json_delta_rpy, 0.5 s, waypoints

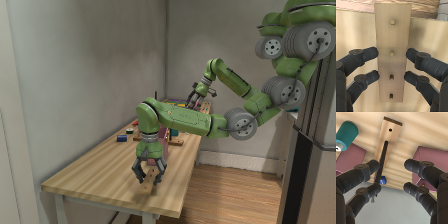R 450 -194 223, 47 0 -88, -23 97 -12, 32, tips 18 -24 146, 18 24 146, -18 24 146, -18 -24 146. L 566 280 59, 0 0 -100, 100 -2 0, 35, tips 18 25 146, 18 -26 146, -18 -25 146, -18 25 146. Base. Camera 403 958 487, 14 -96 -25, -99 -15 2

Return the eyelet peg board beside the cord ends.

{"right": {"position": {"x": -0.1, "y": -0.1, "z": 0.1}, "rotation": {"roll": 0.1, "pitch": 0.0, "yaw": 0.0}, "thumb": {"thumb_x": 0.0, "thumb_y": -0.1, "thumb_z": 0.0}, "index": {"index_x": 0.0, "index_y": 0.3, "index_z": 0.0}, "middle": {"middle_x": 0.0, "middle_y": 0.3, "middle_z": -0.1}, "ring": {"ring_x": 0.0, "ring_y": 0.8, "ring_z": -0.1}}, "left": {"position": {"x": -5.4, "y": -12.6, "z": 122.0}, "rotation": {"roll": -0.2, "pitch": 0.3, "yaw": 2.5}, "grip": 0.16, "thumb": {"thumb_x": 0.0, "thumb_y": -13.1, "thumb_z": -4.1}, "index": {"index_x": 0.0, "index_y": 18.8, "index_z": -6.0}, "middle": {"middle_x": 0.0, "middle_y": 17.8, "middle_z": -6.0}, "ring": {"ring_x": 0.0, "ring_y": -17.8, "ring_z": -5.9}}, "base": {"forward": 0.1, "left": 0.1, "turn_left": 0.0}}
